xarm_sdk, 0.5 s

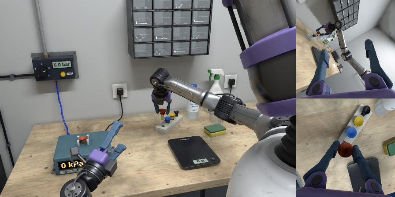R 600 -592 125, 13 -38 -91, -95 -31 -1, 34. L 501 -136 231, 7 -94 34, -19 32 93, 100. Camera 74 360 608, 50 -78 -36, -84 -54 -2
right.set_servo_cartesian([599.9, -591.6, 124.9, -179.3, -23.8, -72.4])
right.set_gripper_position(288)
left.set_servo_cartesian([501.3, -136.0, 230.9, 70.1, -9.2, 7.7])
left.set_gripper_position(848)

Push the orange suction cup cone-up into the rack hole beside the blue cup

right.set_servo_cartesian([604.6, -603.5, 88.4, -179.9, -25.1, -72.1])
right.set_gripper_position(212)
left.set_servo_cartesian([501.0, -136.0, 231.1, 70.1, -9.2, 7.7])
left.set_gripper_position(850)
